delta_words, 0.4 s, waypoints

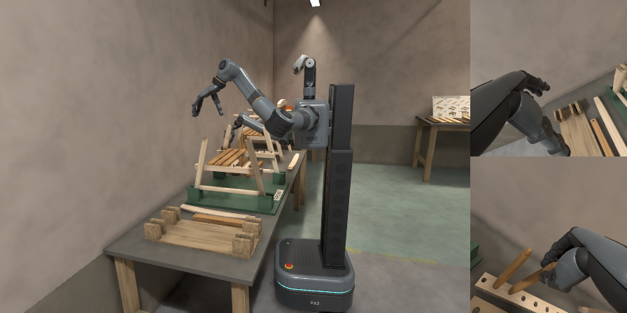R -63 467 2088, -7 100 1, -94 -7 34, 7, tips 17 33 123, 24 55 125, 6 58 123, -13 52 121. L -129 154 1296, 0 100 0, 99 0 -16, 96, tips 17 13 122, 29 -106 123, 6 -107 125, -18 -107 121. Base. Camera 703, -1 27 96, 100 4 0

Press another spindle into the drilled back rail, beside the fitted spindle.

R right 2 down 2 near 1 close 7t503516495i499490496m500495497r500500500 L right 0
